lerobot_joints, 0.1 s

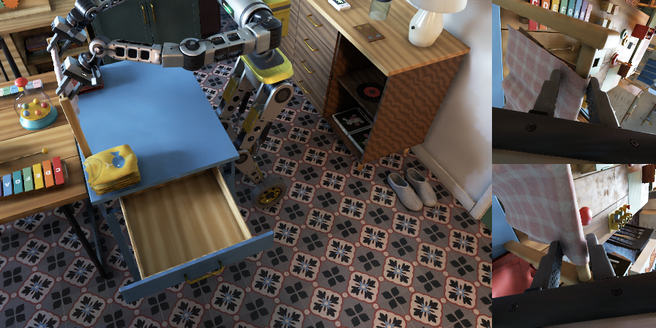R joints 96 10 -93 40 -113 54 -50, 759 -137 1058, 74 -2 -67, 67 -2 74, 31. L joints 91 8 -77 34 58 -55 -61, 767 132 1057, 74 -3 -67, 67 -2 74, 32. Torso joints 395. Base. Camera 681 1362 1949, -28 -59 -76, -90 43 0
{"right_j1.pos": 96.2, "right_j2.pos": 10.2, "right_j3.pos": -93.2, "right_j4.pos": 39.5, "right_j5.pos": -112.9, "right_j6.pos": 53.6, "right_j7.pos": -50.1, "right_grip.pos": 28, "left_j1.pos": 91.1, "left_j2.pos": 7.9, "left_j3.pos": -76.7, "left_j4.pos": 34.3, "left_j5.pos": 58.1, "left_j6.pos": -55.1, "left_j7.pos": -60.6, "left_grip.pos": 29, "t1.pos": 394.7, "forward.pos": 0.0, "left.pos": 0.0, "turn_left.pos": 0.0}

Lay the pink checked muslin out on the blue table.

{"right_j1.pos": 96.3, "right_j2.pos": 9.2, "right_j3.pos": -93.1, "right_j4.pos": 37.7, "right_j5.pos": -112.8, "right_j6.pos": 53.7, "right_j7.pos": -50.6, "right_grip.pos": 26, "left_j1.pos": 91.4, "left_j2.pos": 7.2, "left_j3.pos": -76.4, "left_j4.pos": 32.8, "left_j5.pos": 58.3, "left_j6.pos": -54.7, "left_j7.pos": -61.6, "left_grip.pos": 26, "t1.pos": 394.8, "forward.pos": 0.3, "left.pos": 0.0, "turn_left.pos": 0.0}
